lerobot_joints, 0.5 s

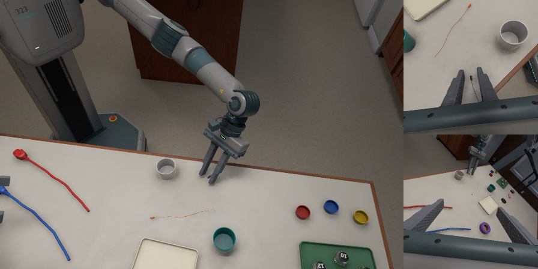R joints 23 56 12 104 -77 83 -62, 590 -410 212, 49 73 -48, 86 -33 38, 128. L joints 78 0 -53 17 -98 84 -82, 824 31 18, -3 -51 -86, -100 5 0, 30. Torso joints 622. Camera 1122 -336 812, -42 47 -78, 75 67 0
{"right_j1.pos": 23.2, "right_j2.pos": 56.0, "right_j3.pos": 11.7, "right_j4.pos": 103.9, "right_j5.pos": -76.9, "right_j6.pos": 82.9, "right_j7.pos": -61.9, "right_grip.pos": 100, "left_j1.pos": 78.4, "left_j2.pos": 0.3, "left_j3.pos": -52.7, "left_j4.pos": 17.0, "left_j5.pos": -98.3, "left_j6.pos": 83.8, "left_j7.pos": -82.0, "left_grip.pos": 24, "t1.pos": 621.9}

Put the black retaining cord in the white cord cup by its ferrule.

{"right_j1.pos": 23.0, "right_j2.pos": 55.9, "right_j3.pos": 11.8, "right_j4.pos": 103.8, "right_j5.pos": -76.9, "right_j6.pos": 82.9, "right_j7.pos": -62.1, "right_grip.pos": 100, "left_j1.pos": 75.0, "left_j2.pos": 4.6, "left_j3.pos": -53.1, "left_j4.pos": 28.8, "left_j5.pos": -99.1, "left_j6.pos": 82.7, "left_j7.pos": -73.3, "left_grip.pos": 24, "t1.pos": 623.6}
